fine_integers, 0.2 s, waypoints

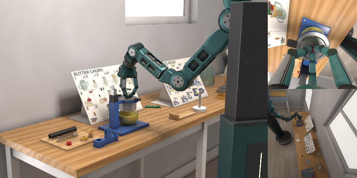R 448 363 167, 0 0 -100, -90 -43 0, 7, tips 0 -11 152, 12 7 152, -10 6 152. Base. Camera -1232 725 567, 95 -22 -21, -23 -97 0
44804,36278,16680,26570,-16758,0,725,0,-1092,15221,1152,665,15237,-1001,578,15195,0,0,0

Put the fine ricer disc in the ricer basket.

44808,36292,15668,26583,-16764,6,0,100,114,14603,-442,-531,14142,492,-218,14353,-2,0,3
